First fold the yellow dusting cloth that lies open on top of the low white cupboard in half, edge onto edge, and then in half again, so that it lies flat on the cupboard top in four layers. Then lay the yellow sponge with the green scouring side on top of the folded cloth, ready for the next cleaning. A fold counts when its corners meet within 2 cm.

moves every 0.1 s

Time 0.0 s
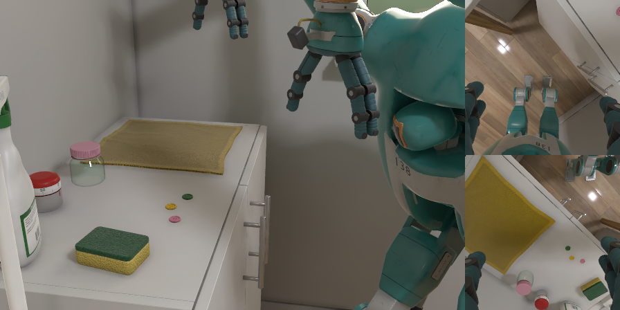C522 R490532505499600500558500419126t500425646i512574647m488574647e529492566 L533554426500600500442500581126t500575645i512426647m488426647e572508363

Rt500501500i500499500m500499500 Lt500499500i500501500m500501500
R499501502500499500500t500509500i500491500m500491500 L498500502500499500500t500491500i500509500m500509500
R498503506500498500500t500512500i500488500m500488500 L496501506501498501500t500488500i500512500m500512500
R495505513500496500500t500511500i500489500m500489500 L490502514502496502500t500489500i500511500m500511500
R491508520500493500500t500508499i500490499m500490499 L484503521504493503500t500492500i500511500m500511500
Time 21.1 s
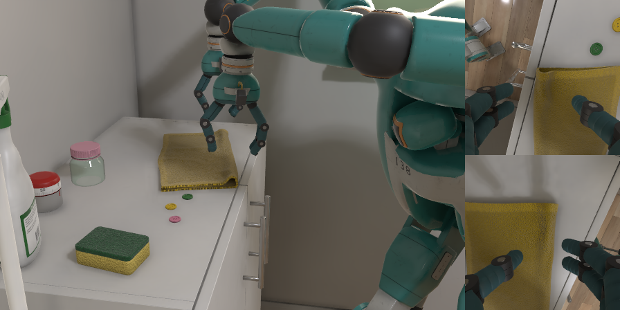C522 R490585540500600500598500521044t500469646i512530647m488530647e548498578 L499586481495600500400496494073t500546646i512455647m488456647e549529424

R490488489500482499500 L503491488501501504500t500519500i500478500m500477500
R490489488500481500500 L503492488501501504500t500514500
R490490487500482500500 L503492487500501505500m500493499
R490490488500482500500 L503492487500501505500
R490490488500482500500 L503492486501501504500
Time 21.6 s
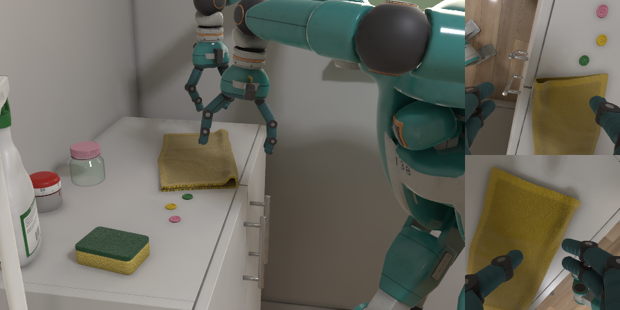C522 R485579534500600500585500553044t500469646i512530647m488530647e541500577 L500582474487599501401487496109t500564646i512438647m488437647e549525412

R490490487500482500500e487508501 L503493487501501504500
R489490487500482500500 L503493487501501504500
R489489488500481500500 L503493487500501504500
R490490488500481500500 L503492486500500505500
R490490487499482500500 L503492486501501505500
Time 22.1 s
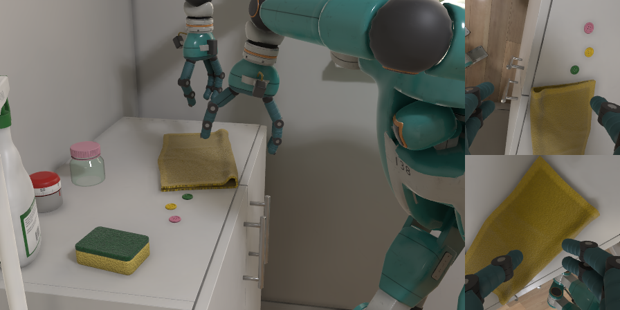C522 R479574527500600500562500579044t500469646i512530647m488530647e534503577 L502577467478598503402478497110t500564646i512438647m488437647e550522401

R490490487499482500500 L503492486501501504500
R490489488500482500500 L503492486501501504500
R490489487500482500500 L503493487500501504500
R490490487500482500500 L503493487500501504500
R490490488500482500500 L503492487501501505500
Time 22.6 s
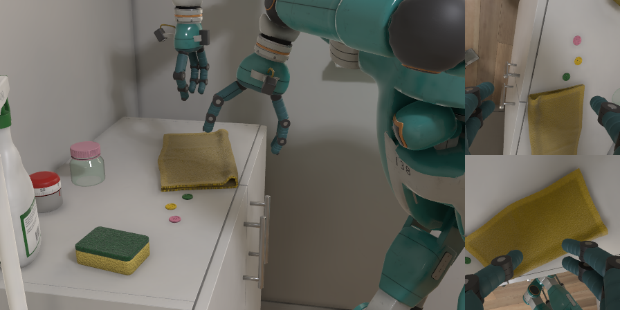C522 R474568520500600500532500595044t500469646i512530647m488530647e526506574 L503573459470595504405470498110t500564646i512438647m488437647e553520391

R490490488500482500500 L503492486501501505500
R490490487500482500500 L503493486500501504500
R490490487500482500500 L503493487500501504500
R491490489500483500500 L503493488501500504500
R492491490500485500500 L503493489501500504500
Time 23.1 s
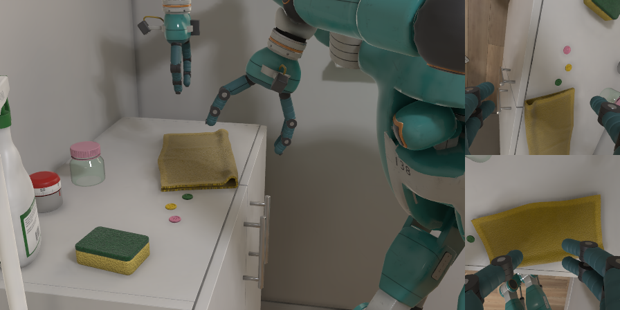C522 R469563515500600500503500600044t500469646i512530647m488530647e518509571 L504570453463593506407463499110t500564646i512438647m488437647e557518382

R494494492500489500500 L502495492500501503500
R496496495500493500500 L501497495
R498498498500496500500 L500499497500500501500
L500499499
hold
hold
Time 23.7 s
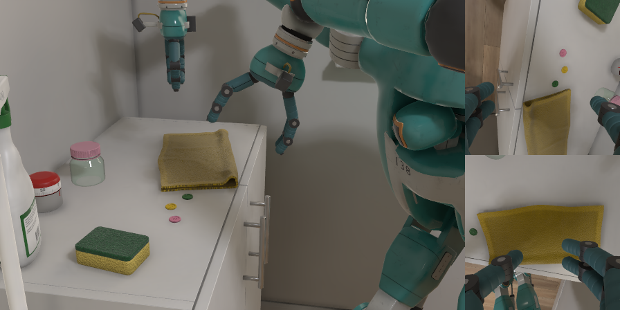C522 R467561512500600500490500600044t500469646i512530647m488530647e514510569 L505568450460591506408460500110t500564646i512438647m488437647e559517379

hold
R501504500
R503509500
R505518500
R508526499
